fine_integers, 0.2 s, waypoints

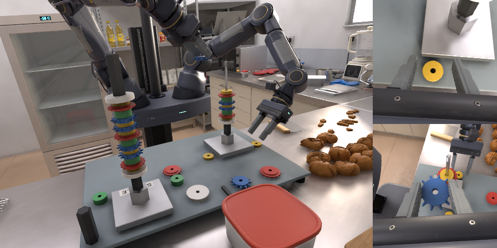R 463 38 1162, -21 67 -71, 96 29 -1, 39. L 511 209 879, 0 -70 -71, -100 0 0, 51. Base. Camera 1092 -259 1213, -88 32 -36, 37 92 -8
46322,3798,116217,-14641,-19613,-5941,3865,51096,20928,87863,17589,-17627,7227,5062,0,0,0

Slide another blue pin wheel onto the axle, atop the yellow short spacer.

46844,8319,116637,-15494,-19019,-6446,2972,51086,20939,87879,17588,-17627,7230,5062,0,5,0
